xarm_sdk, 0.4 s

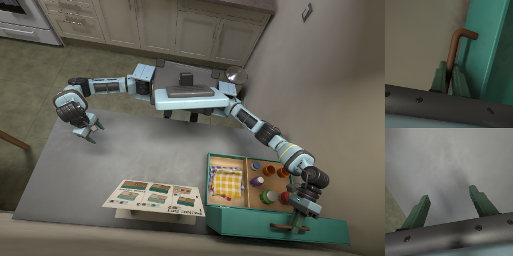R 460 -388 184, 3 24 -97, 99 -16 -1, 72. L 754 492 392, 89 -28 -36, -38 -1 -92, 12. Base. Camera 780 23 1111, -44 6 -90, -14 98 13
right.set_servo_cartesian([460.2, -388.2, 184.3, -179.4, -13.9, 80.7])
right.set_gripper_position(557)
left.set_servo_cartesian([753.7, 491.8, 392.2, -111.6, -6.8, -104.6])
left.set_gripper_position(92)
base.move(0.0, 0.0, 0.0)

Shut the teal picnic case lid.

left.set_servo_cartesian([744.6, 491.2, 395.1, -111.4, -6.8, -104.6])
left.set_gripper_position(61)
base.move(-0.2, 0.2, 0.0)
